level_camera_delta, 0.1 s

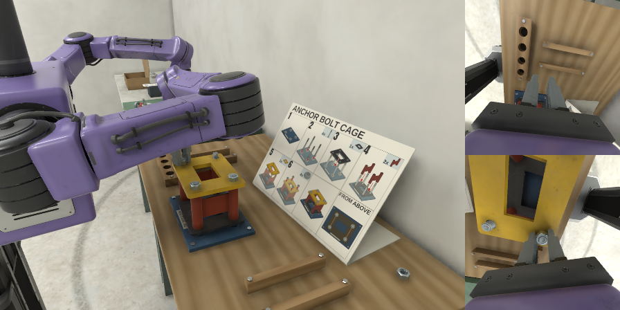R -147 375 765, 0 100 0, -69 0 -73, 23. L -172 326 1018, 0 100 0, 93 0 37, 20. Base. Camera 538, 0 43 90, 100 1 0

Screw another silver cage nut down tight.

R500500500500508500477 L500500500 B500500500
